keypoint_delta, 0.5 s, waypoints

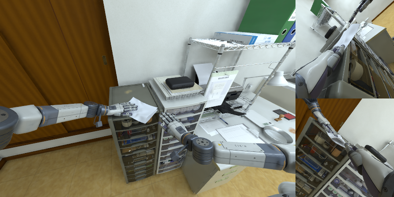R 109 503 376, -21 86 47, -36 -51 78, 30, tips 56 104 74, 27 144 96, 4 153 103, -17 145 98, -40 124 85. L -155 520 505, 28 92 28, -85 37 -36, 30, tips 55 -104 74, 26 -144 96, 5 -153 102, -17 -145 97, -40 -124 84. Base. Head -15 36. Camera 1522, 0 59 81, 100 0 0

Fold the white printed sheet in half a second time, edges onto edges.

R483570499492496509489485512t500500500i500500500m500500499r500500500l500501499 L501505501500499500493504497t500501502i501505505m500500499r500500500l500499499 B500500500 E499500
